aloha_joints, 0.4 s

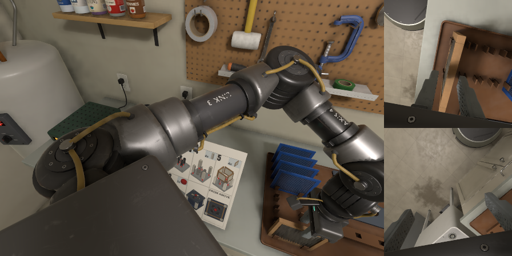R joints 147 62 -126 139 -82 28 161, 345 -390 1239, 0 0 -100, 0 100 0, 110. L joints 97 1 -112 97 -67 5 130, 466 19 1032, -1 0 -100, 83 55 -1, 30. Torso joints 885. Base. Head 54 43. Camera 100 66 1586, 43 59 -68, 81 -59 0
[1.693, 0.014, -1.955, 1.702, -1.178, 0.083, 2.264, 0.27, 2.564, 1.077, -2.200, 2.427, -1.436, 0.487, 2.810, 1.00, 0.885, 0.000, 0.000, 0.000, 0.944, 0.754]

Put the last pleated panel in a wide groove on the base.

[1.627, -0.005, -2.006, 1.635, -1.131, 0.030, 2.218, 0.27, 2.568, 1.078, -2.200, 2.424, -1.439, 0.492, 2.807, 1.00, 0.884, 0.000, 0.000, 0.000, 0.942, 0.755]
